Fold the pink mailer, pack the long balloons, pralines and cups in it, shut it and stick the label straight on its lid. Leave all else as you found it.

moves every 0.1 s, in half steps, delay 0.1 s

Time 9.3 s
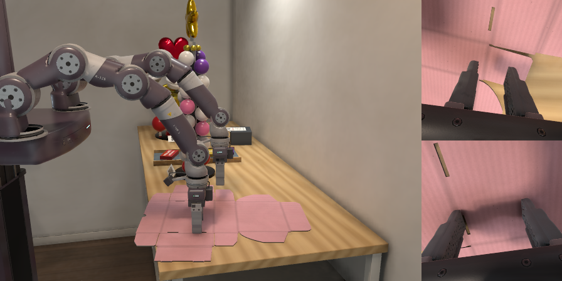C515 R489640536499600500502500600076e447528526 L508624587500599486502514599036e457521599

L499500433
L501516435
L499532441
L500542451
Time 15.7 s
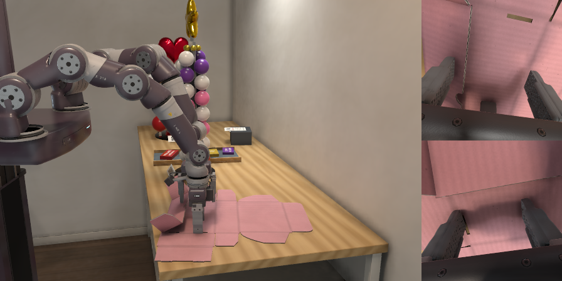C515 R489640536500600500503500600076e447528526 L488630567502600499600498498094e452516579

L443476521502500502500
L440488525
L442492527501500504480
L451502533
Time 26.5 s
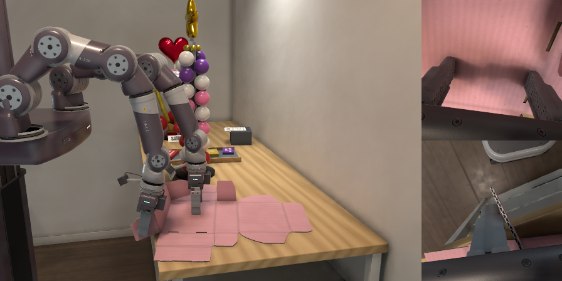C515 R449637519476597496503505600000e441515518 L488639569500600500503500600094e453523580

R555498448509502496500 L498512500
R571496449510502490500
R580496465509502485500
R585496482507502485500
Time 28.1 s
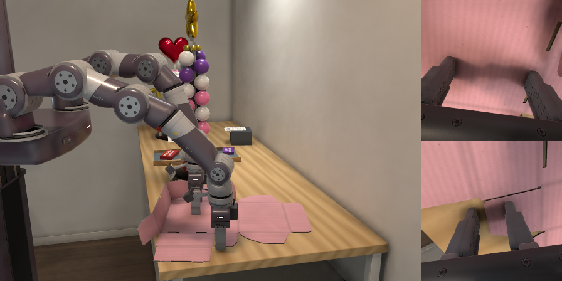C515 R506639508500599514504486599036e452539503 L488639569501600500504500600094e453523580

hold
R500506512 L498514500
R500506520 L498516500
R499506524 L498518500
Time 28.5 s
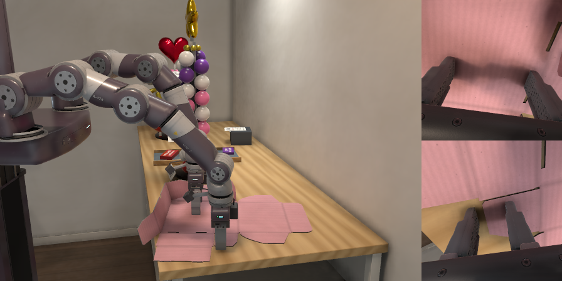C515 R506639509500599513504487599037e452539504 L488639569500600500504500600094e453523580

R500504522502502500500
L498520500
R500500510
R500492510
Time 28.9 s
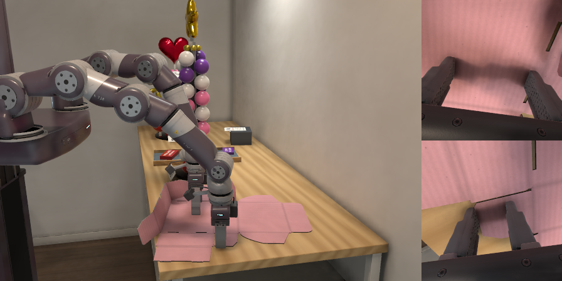C515 R506639511500599513505487599038e452539506 L488639569500600500504500600094e453523580

R500480512
R499468516
R500460522
R500458531
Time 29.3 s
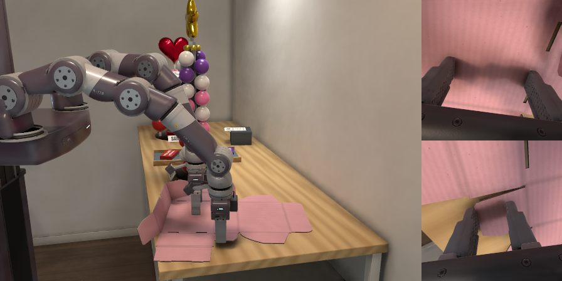C515 R506634512501599513505487599039e452535506 L488639569500600500503500600094e453523580

R500462539
R500466549
R501474557
R501486567
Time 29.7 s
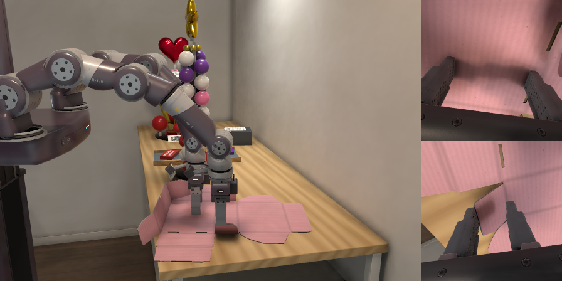C515 R506625518501599512505488599038e452526510 L488639569501600500503500600094e453523580

R501500576
R503518578
R502536572
R502554560
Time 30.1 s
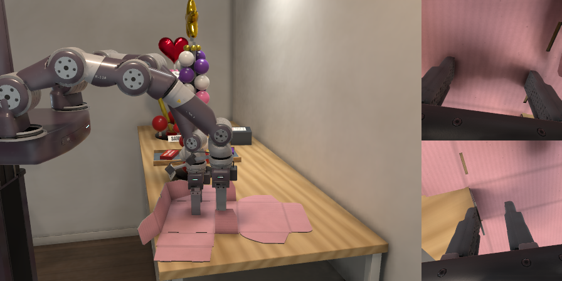C515 R507621534500599512505488599035e451524518 L488639569501600500503500600094e453523580

R503564547
R506556534
R502542521
R499534506
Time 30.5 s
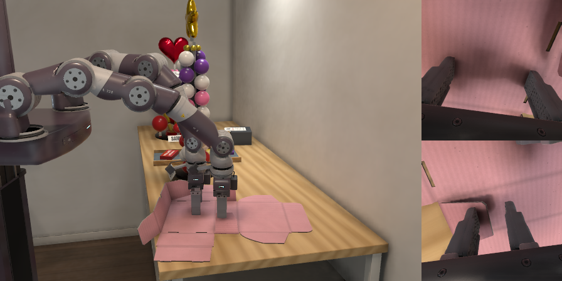C515 R507633543500599513505487599036e452535524 L488639569500600500503500600094e453523580

R501524496
R501516494500500498500
R501504494
R500480482
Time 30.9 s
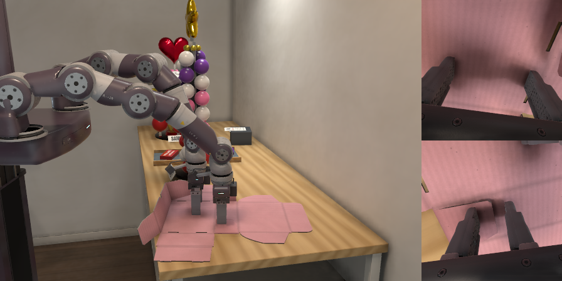C515 R507637543501599514505486599035e452540524 L488639569500600500503500600094e453523580

R501454464
R509448445492500500500
R520464431484500501488
R532504433482500498500
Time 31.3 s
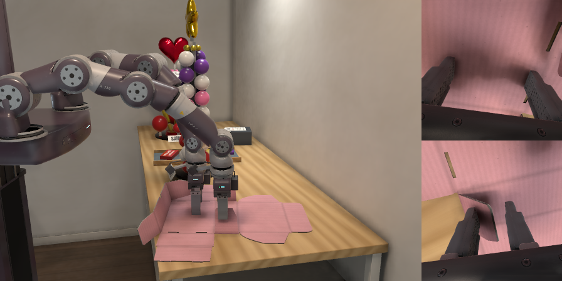C515 R508629533501599510505490599031e452532520 L488639569500600500503500600094e453523580

R537538446483500495500
R525534468487500493500
hold
hold
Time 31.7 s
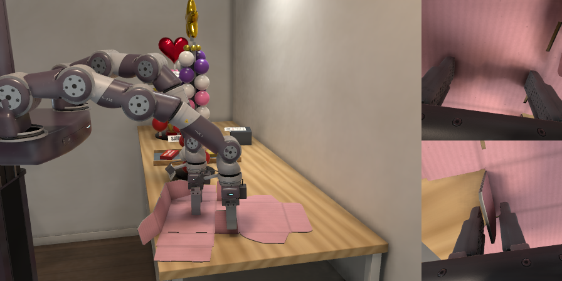C515 R514634524504600500504500600024e453540517 L488639569500600500503500600094e453523580

R500500500
hold
hold
R502500502
R501500504500498500483
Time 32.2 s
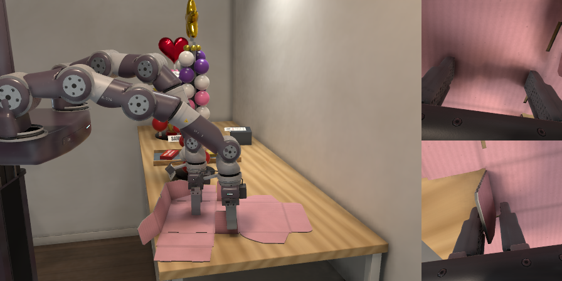C515 R514634524504600500504500600024e453540517 L488639569500600500503500600094e453523580

hold
hold
R500502500500500500497
R496500499
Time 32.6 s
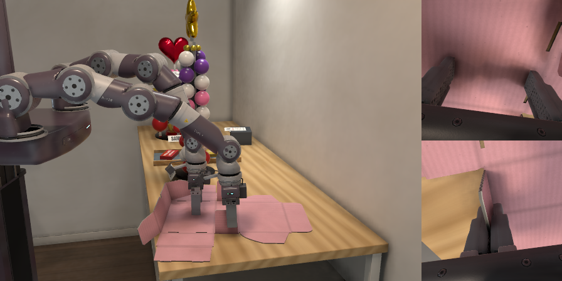C515 R514634524505600500503500600007e453540518 L488639569500600500503500600094e453523580

R485492501501502506500
R471484500500502510500
R457478502500500508504
R444478503
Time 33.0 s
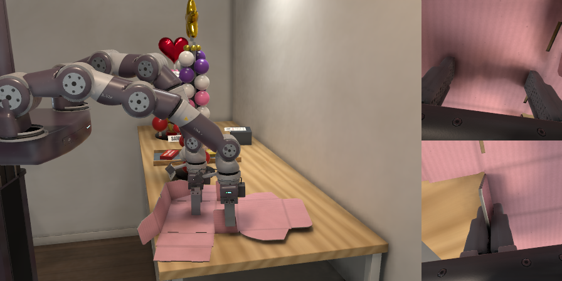C515 R512632524502600500504500600007e453537518 L488639569500600500504500600094e453523580

R436486504
R432496505
R430508504
R432520505
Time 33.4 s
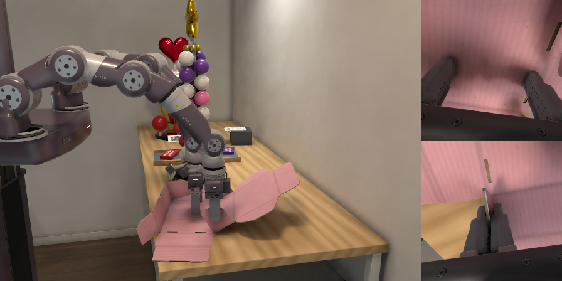C515 R500629525502600500504500600008e450523518 L488639569500600500504500600094e453523580

R436532506
R442540505
R463530503e503504505 Le500516500
hold
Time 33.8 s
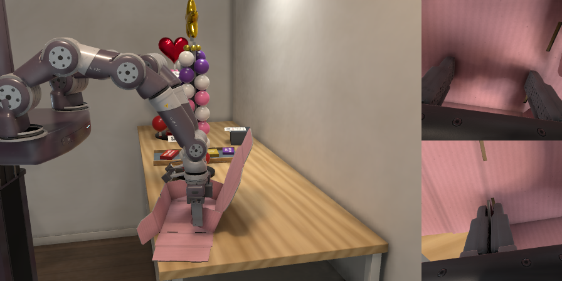C515 R488634525502600500505500600007e447520519 L488639569500600500504500600094e453523580

R494508501
hold
hold
R494510501 L498516502
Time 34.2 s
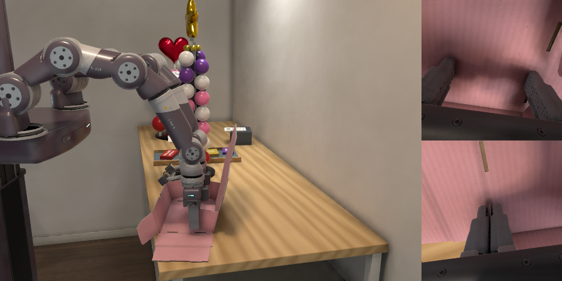C515 R487635525501600500504500600007e448520519 L488639569500600500504500600094e453523580

R489514502 L498514502
R489516502 L498510502
R494516501500500502490 L500508500
R509512496 L515506497
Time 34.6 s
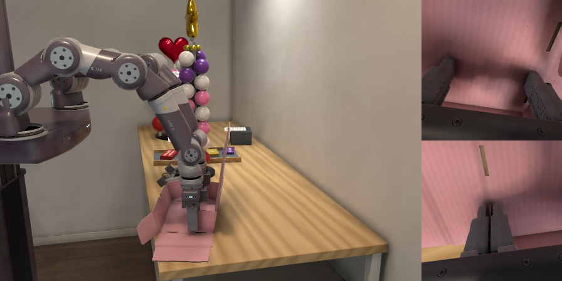C515 R485636525501600500504500600007e448520520 L488639569500600500504500600094e453523580

R526510491 L531508490
R537510487 L541508488
R539508487 L541508488
R539504487500500500500 L539508487
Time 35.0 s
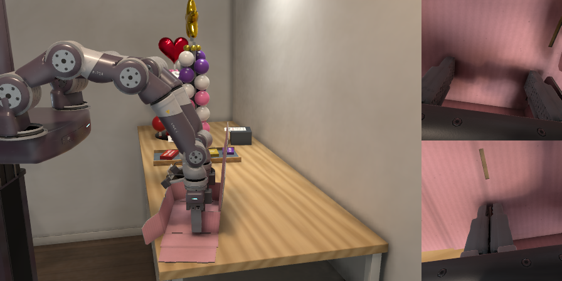C515 R489637524500600500504500600007e449524518 L493639568500600500504500600094e453526580

R535502489 L537506489
R522502492 L522496494
L506478499
L500430500
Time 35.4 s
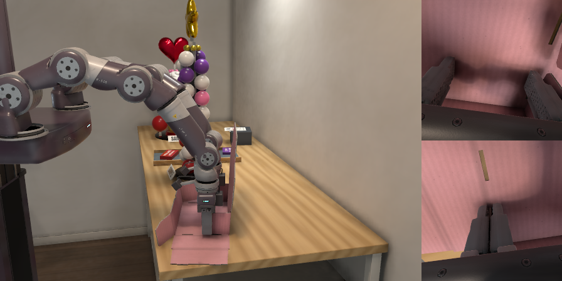C515 R496638522499600500504500600006e451528517 L500638565500600500503500600094e454531580

L493392503500500500460
L493398513500502500460
L494424531500502502460
L496456562500500502460
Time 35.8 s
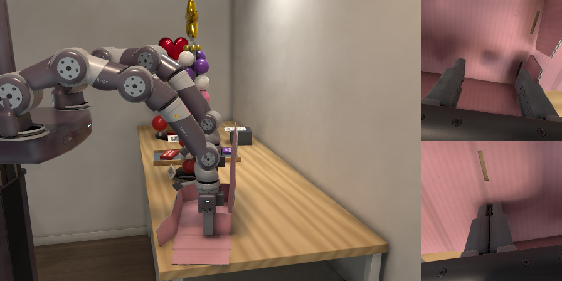C515 R497638521500600500504500600006e451528517 L500620567501600500504500600055e452514581

L496480593500500500460
L493492617500500500485
L495496629
L496502626
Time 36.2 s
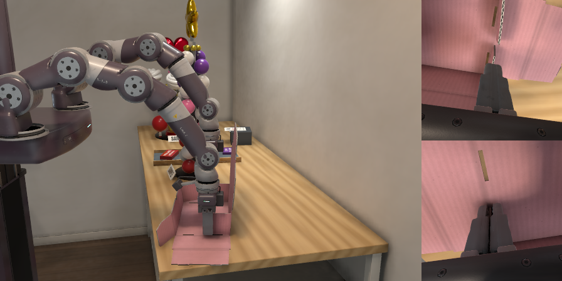C515 R497638521500600500504500600006e451528517 L499614585501600499504501600000e452506593

L495508617502502500500
R498500500 L497528599
L498552583
L500580573
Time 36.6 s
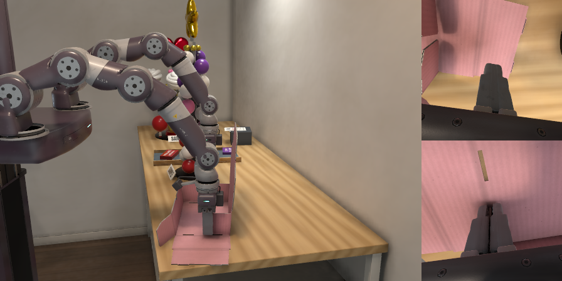C515 R497638522500600500504500600006e451528517 L499617610500600499505501600000e453507608

L501596567
L500578541
L498550512
L498530500
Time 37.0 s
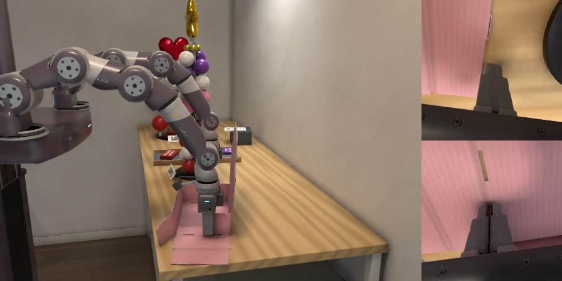C515 R497638522500600500504500600006e451528517 L499635624500600499505501600000e456524617

L498518498
L498508498
hold
hold
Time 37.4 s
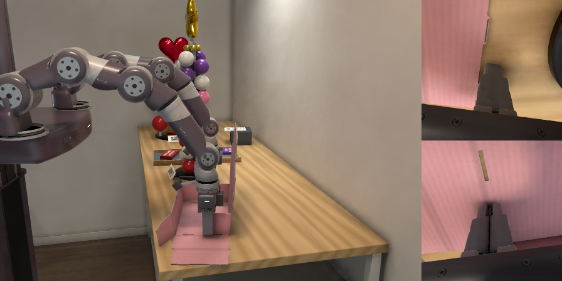C515 R496638522500600500504500600006e451528517 L499639624500600500505500600000e456528617

L496502491500498500500
L491500484500496500500
L491500482
L495500483
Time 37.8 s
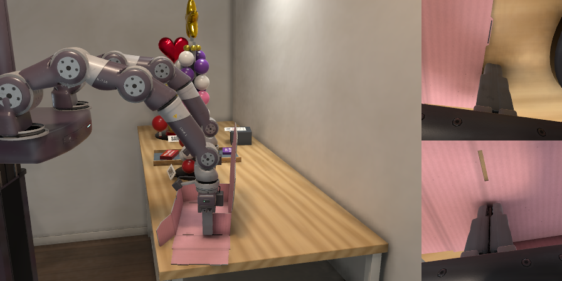C515 R497638522500600500504500600006e451528517 L499639622500600500504500600000e456527616

L497500483
L497500483
L497490485
L498478489
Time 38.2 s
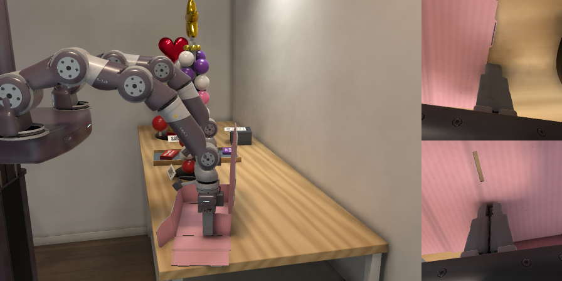C515 R497638521500600500505500600007e451528516 L498639620500600501503499600000e456526614

L500466490
L499460484
L499456475
L499454465
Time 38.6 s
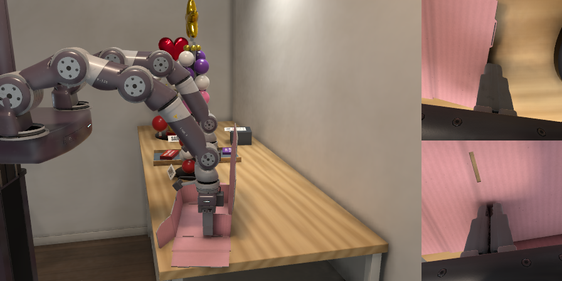C515 R497638521500600500505500600007e451528516 L498633618500600501503499600000e455521613

L497456453
L497466453
L498490491
L499514536
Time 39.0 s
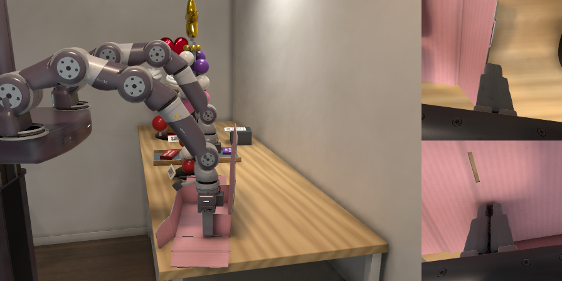C515 R497638521500600500505500600007e451528516 L498624611500600501503499600000e454512608

L502522564
L502526564
L500548539
L498566510
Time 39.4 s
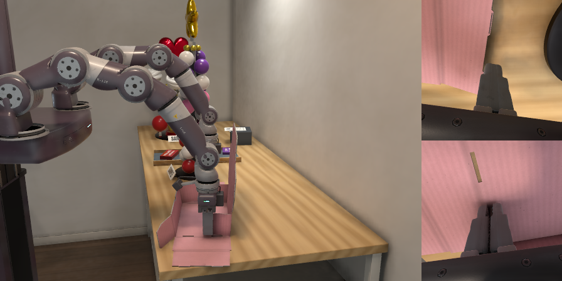C515 R497638522500600500504500600006e451528517 L498628622500600500503500600000e454517615

L498546500
L498514498
hold
hold
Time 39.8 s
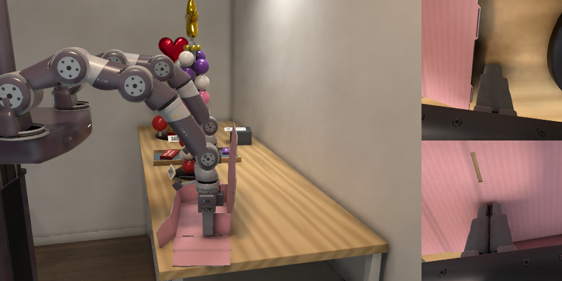C515 R497638522500600500504500600006e451528517 L498638623500600500503500600000e456526616

hold
hold
hold
L496498499
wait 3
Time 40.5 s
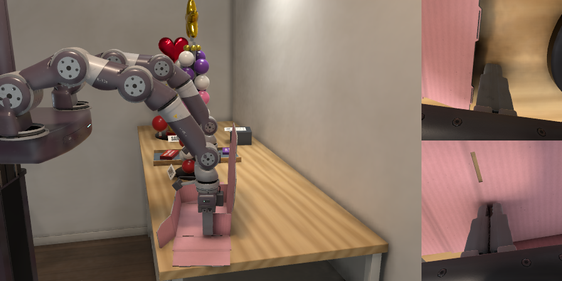C515 R497638522500600500504500600006e451528517 L498638623500600500503500600000e455525616

L491498484500496500500
L484496468500494500500
L488482469500496500500
L495466475
